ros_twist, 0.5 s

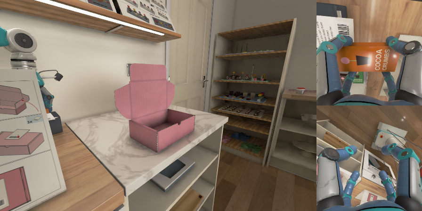R 411 -183 284, -1 0 -100, -88 48 1, 61, tips 0 -38 123, 38 0 123, 0 37 123, -37 0 123. L 393 609 135, 0 0 -100, 50 -87 0, 79, tips 0 47 123, 46 0 123, 0 -46 123, -46 0 123. Base. Head 24 14. Camera 162 38 258, 89 40 -24, 41 -91 0

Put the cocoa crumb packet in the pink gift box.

right_twist: {linear: {x: 0.001, y: 0.000, z: 0.000}, angular: {x: 0.00, y: 0.00, z: 0.00}}
right_gripper: {position: 0.062}
right_thumb: {thumb_x: 0.000, thumb_y: 0.000, thumb_z: 0.000}
right_index: {index_x: 0.000, index_y: 0.000, index_z: 0.000}
right_middle: {middle_x: 0.000, middle_y: 0.000, middle_z: 0.000}
right_ring: {ring_x: 0.000, ring_y: 0.000, ring_z: 0.000}
left_twist: {linear: {x: 0.108, y: -0.202, z: 0.113}, angular: {x: 0.00, y: 0.01, z: -0.02}}
left_gripper: {position: 0.064}
left_thumb: {thumb_x: 0.000, thumb_y: 0.000, thumb_z: 0.000}
left_index: {index_x: 0.000, index_y: 0.000, index_z: 0.000}
left_middle: {middle_x: 0.000, middle_y: 0.000, middle_z: 0.000}
left_ring: {ring_x: 0.000, ring_y: 0.000, ring_z: 0.000}
cmd_vel: {linear: {x: 0.000, y: 0.000}, angular: {z: 0.000}}
head: {pan: 0.00, tilt: 0.00}
